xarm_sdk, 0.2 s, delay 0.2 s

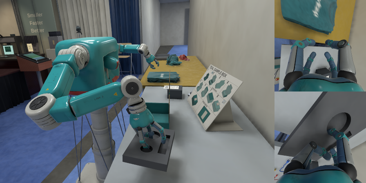R 392 -508 937, 25 -4 -97, 96 -13 25, 16, tips 0 24 85, 33 0 127, 0 53 123, -21 0 124. L 362 560 996, 47 46 -76, 34 70 63, 40, tips 0 27 123, 27 0 123, 0 -27 123, -26 0 123. Base. Camera 449 -1032 1319, -16 93 -34, 99 15 -5
right.set_servo_cartesian([391.7, -507.7, 937.1, 165.5, 0.4, 82.0])
right.set_gripper_position(110)
right.move_thumb(0.0, 23.6, 84.8)
right.move_index(32.5, 0.0, 127.3)
right.move_middle(0.0, 53.3, 122.8)
right.move_ring(-21.2, 0.0, 123.7)
left.set_servo_cartesian([361.9, 559.6, 995.8, 140.2, 9.9, 146.0])
left.set_gripper_position(270)
left.move_thumb(0.0, 26.9, 122.7)
left.move_index(26.5, 0.0, 123.2)
left.move_middle(0.0, -26.5, 123.2)
left.move_ring(-26.5, 0.0, 123.1)
base.move(0.0, 0.0, 0.0)

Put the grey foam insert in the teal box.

right.set_servo_cartesian([430.4, -477.2, 937.5, 164.9, 0.3, 86.7])
right.set_gripper_position(114)
right.move_thumb(0.0, 23.2, 84.3)
right.move_index(20.5, 0.0, 124.2)
right.move_middle(0.0, 53.8, 122.9)
right.move_ring(-9.1, 0.0, 118.8)
left.set_servo_cartesian([362.3, 556.0, 995.8, 140.2, 9.9, 146.0])
left.set_gripper_position(268)
left.move_index(26.3, 0.0, 122.7)
left.move_middle(0.0, -26.3, 122.7)
left.move_ring(-26.2, 0.0, 122.7)
base.move(0.8, 2.5, -4.4)
